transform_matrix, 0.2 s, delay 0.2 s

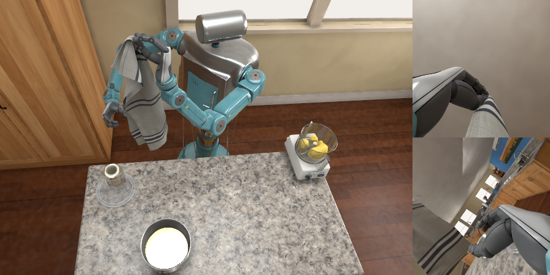R 530 -162 259, -3 98 21, 100 4 0, 44, tips 15 18 124, 21 76 125, 4 77 125. L 538 62 798, 47 -67 58, 33 -47 -82, 0, tips 17 -44 123, 22 -55 126, 8 -51 125. Camera 975 607 1289, -49 -31 -81, -61 79 7
right matrix: 0.009 0.999 -0.034 0.530 -0.210 0.035 0.977 -0.162 0.978 -0.002 0.210 0.259; gripper: 0.044; thumb: 0.015 0.018 0.124; index: 0.021 0.076 0.125; middle: 0.004 0.077 0.125
left matrix: -0.819 0.329 0.470 0.538 -0.574 -0.473 -0.669 0.062 0.002 -0.817 0.576 0.798; gripper: 0.000; thumb: 0.017 -0.044 0.123; index: 0.022 -0.055 0.126; middle: 0.008 -0.051 0.125

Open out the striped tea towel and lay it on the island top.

right middle: 0.004 0.076 0.125
left matrix: -0.819 0.329 0.469 0.538 -0.573 -0.474 -0.669 0.062 0.002 -0.817 0.576 0.798; thumb: 0.020 -0.074 0.106; index: 0.019 -0.030 0.113; middle: 0.005 -0.040 0.119
